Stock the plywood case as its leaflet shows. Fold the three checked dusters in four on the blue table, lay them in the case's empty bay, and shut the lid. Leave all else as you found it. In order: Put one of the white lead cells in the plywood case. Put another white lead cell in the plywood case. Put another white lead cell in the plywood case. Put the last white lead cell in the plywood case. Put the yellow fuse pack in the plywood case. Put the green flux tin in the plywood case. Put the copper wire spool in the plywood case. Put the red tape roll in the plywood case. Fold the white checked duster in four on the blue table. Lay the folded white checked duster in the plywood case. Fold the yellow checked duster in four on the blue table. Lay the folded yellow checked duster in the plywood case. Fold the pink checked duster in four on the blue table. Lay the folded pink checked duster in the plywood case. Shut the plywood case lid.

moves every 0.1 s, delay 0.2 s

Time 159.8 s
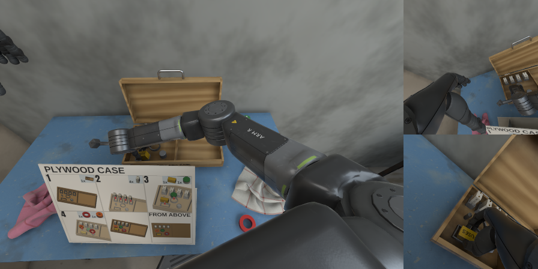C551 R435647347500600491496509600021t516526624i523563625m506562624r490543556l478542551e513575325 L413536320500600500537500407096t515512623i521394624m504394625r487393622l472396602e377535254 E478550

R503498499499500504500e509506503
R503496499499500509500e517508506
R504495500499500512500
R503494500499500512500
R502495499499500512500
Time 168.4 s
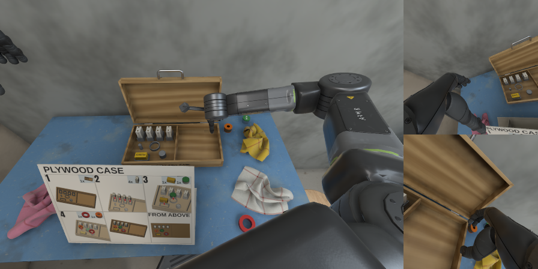C551 R515623370505600503513496599056t515511624i524582625m507582625r490540566l479539560e584558331 L412536320500600500537500407096t515512623i521394624m504394625r487393622l472396602e376535254 E478550

R542504528501506496500
R541505530501506496500
R540505531501507496500
R539505531502507496500
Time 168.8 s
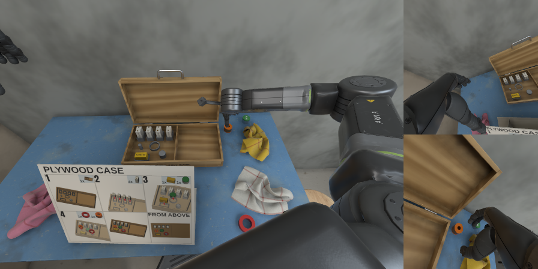C551 R532625380510599504521494598056t515511624i524582625m507582625r490540566l479539560e593557326 L412536320500600500537500407096t515512623i521394624m504394625r487393622l472396602e376535254 E478550

R539506531501507496500
R538508530501506496500
R533510528501506497500
R528515525502504498500
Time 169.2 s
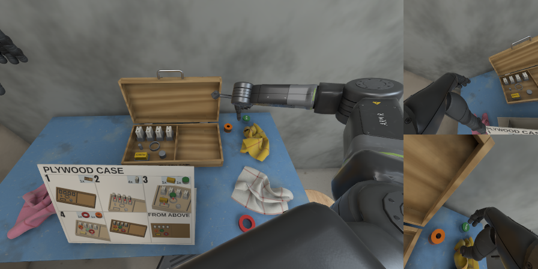C551 R548627393516599504529492595056t515511624i524582625m507582625r490540566l479539560e596557324 L412536320500600500537500407096t515512623i521394624m504394625r487393622l472396602e376535254 E478550

R522519523
R519523520
R515523518
R508515510
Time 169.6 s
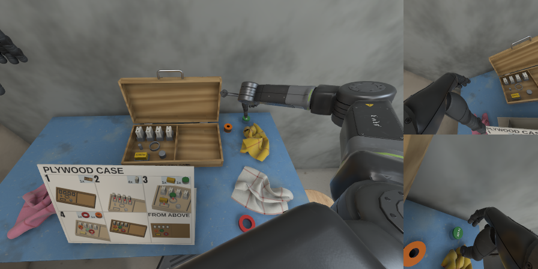C551 R559634403518598504533490594056t515511624i524582625m507582625r490540566l479539560e595560325 L412536320500600500537500407096t515512623i521394624m504394625r487393622l472396602e376535253 E478550

R503506504
hold
hold
hold
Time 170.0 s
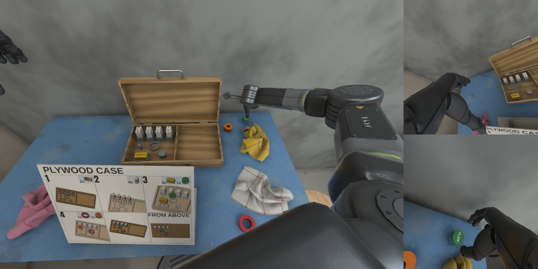C551 R562640407518598504533490594056t515511624i524582625m507582625r490540566l479539560e592563326 L412536320500600500537500407096t515512623i521394624m504394625r487393622l472396602e376535253 E478550

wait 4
R498498498
hold
hold
R499499499
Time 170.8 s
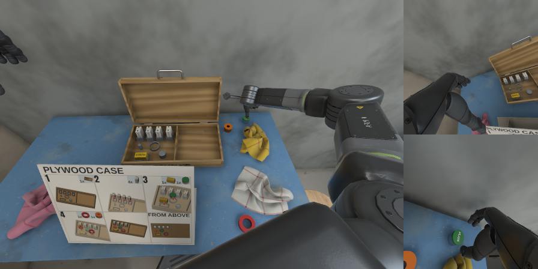C551 R562640407518598505533489594056t515511624i524582625m507582625r490540566l479539560e592563326 L412536320500600500537500407096t515512623i521394624m504394625r487393622l472396602e376535253 E478550

hold
hold
R500506499
R500514499
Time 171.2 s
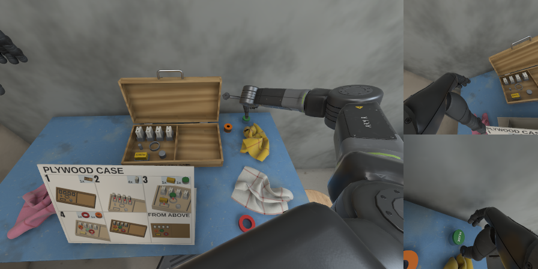C551 R562640407518598505533489594056t515511624i524582625m507582625r490540566l479539560e592563326 L412536320500600500537500407096t515512623i521394624m504394625r487393622l472396602e376535253 E478550

R500520500
R501519501
R500520500499500499500
R500517500
